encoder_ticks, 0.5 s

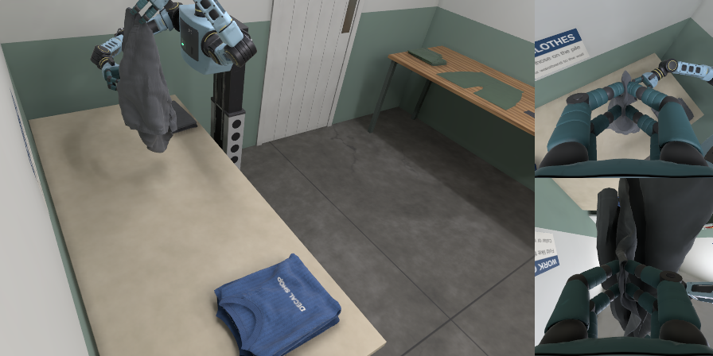R joints 65 11 -68 76 126 -43 -155, 487 195 415, -11 98 -18, -99 -11 0, 0, tips 18 -9 128, 19 7 127, -19 8 128, -19 -8 128. L joints 151 69 -96 95 -61 92 -83, 434 294 711, 59 -39 -70, -51 -86 4, 0, tips 19 9 128, 19 -6 127, -19 -8 128, -19 7 128. Torso joints 838. Base. Camera 840 1607 1148, -49 -60 -64, -83 55 12
2788,2175,1279,2908,3483,1555,285,0,18,-9,128,19,7,127,-19,8,128,-19,-8,128,3764,2835,958,3124,1354,3096,1106,0,19,9,128,19,-6,127,-19,-8,128,-19,7,128,838,0,0,2048

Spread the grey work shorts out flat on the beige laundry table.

2843,2265,1223,3038,3436,1603,451,0,18,16,112,19,-27,99,-19,-29,98,-19,29,98,3749,2803,954,3097,1360,3113,1062,0,18,-17,112,19,28,100,-19,28,99,-19,-29,99,838,0,0,2048
